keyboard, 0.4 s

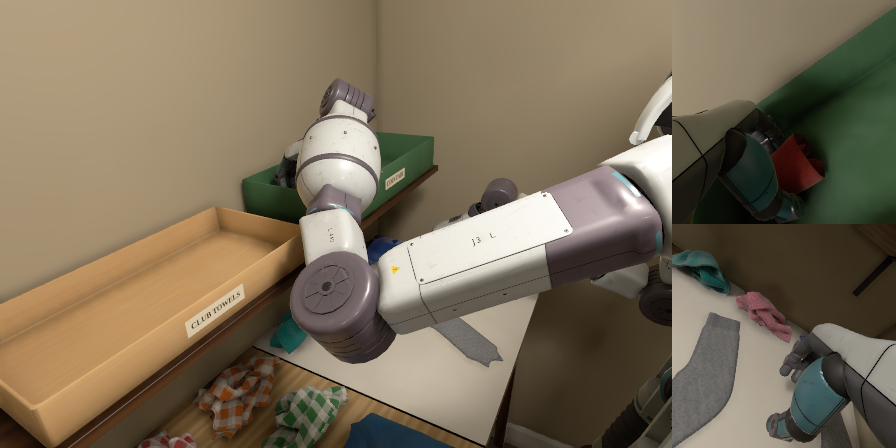R 284 631 1083, -3 100 1, -84 -3 54, 60, tips 21 18 153, 30 98 155, 5 98 154. L -83 353 951, -5 100 3, 84 5 -54, 73, tips 21 -11 153, 30 -105 155, 6 -105 155. Base. Camera 1518, -2 41 91, 100 5 0

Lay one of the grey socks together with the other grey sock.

R> x1 L> r3 z7 thumb 0 3 0 index 0 -4 0 middle 0 -3 0
